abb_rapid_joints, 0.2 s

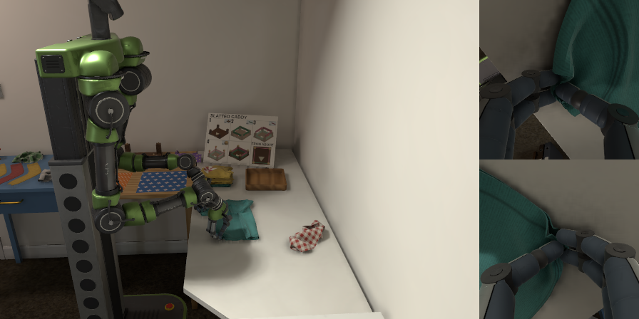R joints -23 -12 110 12 -59 161, 411 -58 14, 0 0 -100, -77 -64 0, 0, tips 0 -4 140, 12 6 143, -12 7 144. L joints -6 -29 122 19 -57 149, 337 161 13, 1 0 -100, 85 -53 1, 0, tips 0 5 140, 12 -7 143, -12 -8 143. Torso joints 641. Base. Camera 427 -1431 914, 5 92 -38, 100 -5 0
T_ROB_R: MoveAbsJ [-23.1,-12.4,110.1,12.3,-59.4,160.6], vmax, fine, tool0;
T_ROB_R: g_MoveTo 0.0;
T_ROB_R: Set_thumb [0.0,-4.3,140.0];
T_ROB_R: Set_index [11.5,5.9,143.5];
T_ROB_R: Set_middle [-11.5,7.1,143.8];
T_ROB_L: MoveAbsJ [-6.5,-28.7,121.7,19.3,-57.1,149.0], vmax, fine, tool0;
T_ROB_L: g_MoveTo 0.0;
T_ROB_L: Set_thumb [0.0,4.9,139.9];
T_ROB_L: Set_index [11.5,-7.4,143.2];
T_ROB_L: Set_middle [-11.5,-7.9,143.5];
Set_torso [640.6];
Set_base [0.0,0.0,0.0];

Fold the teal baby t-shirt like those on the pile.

T_ROB_R: MoveAbsJ [-23.1,-12.3,110.2,12.2,-59.7,160.7], vmax, fine, tool0;
T_ROB_R: g_MoveTo 0.2;
T_ROB_R: Set_thumb [0.0,11.7,130.9];
T_ROB_R: Set_index [11.5,-8.8,136.2];
T_ROB_R: Set_middle [-11.5,-8.7,136.6];
T_ROB_L: MoveAbsJ [-6.2,-28.2,122.5,19.3,-58.5,149.2], vmax, fine, tool0;
T_ROB_L: Set_thumb [0.0,-10.4,131.4];
T_ROB_L: Set_index [11.5,6.7,136.6];
T_ROB_L: Set_middle [-11.5,6.3,136.9];
